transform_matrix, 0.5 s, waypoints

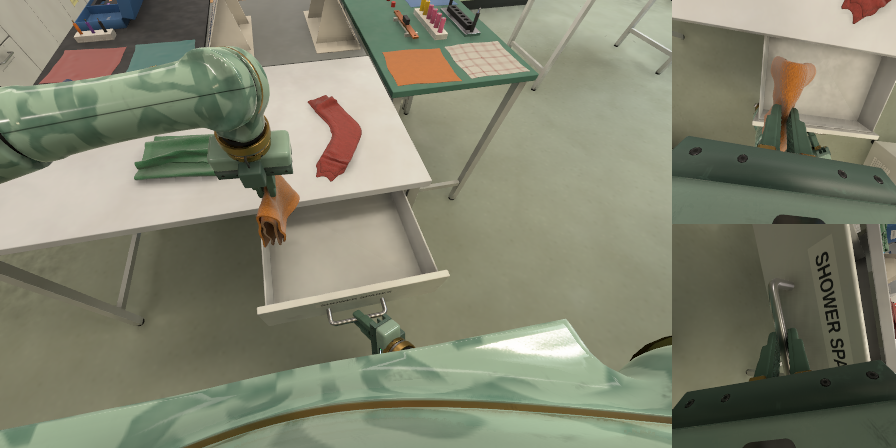R 264 -95 715, 74 42 -52, 57 2 82, 12. L 444 57 1032, 14 0 -99, -6 -100 -1, 9. Base. Head -10 58. Camera 118 -12 1410, 52 -9 -85, -17 -98 0
right matrix: -0.357 0.568 0.742 0.264 0.906 0.018 0.422 -0.095 0.227 0.823 -0.521 0.715; gripper: 0.012
left matrix: 0.988 -0.058 0.141 0.444 -0.058 -0.998 -0.001 0.057 0.141 -0.007 -0.990 1.032; gripper: 0.009
base: 0.000 0.000 0.000
head: -0.174 1.011

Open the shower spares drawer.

right matrix: -0.359 0.572 0.738 0.232 0.904 0.014 0.428 -0.096 0.234 0.820 -0.522 0.716; gripper: 0.000
left matrix: 0.988 -0.058 0.142 0.444 -0.059 -0.998 -0.001 0.057 0.142 -0.007 -0.990 1.032; gripper: 0.004
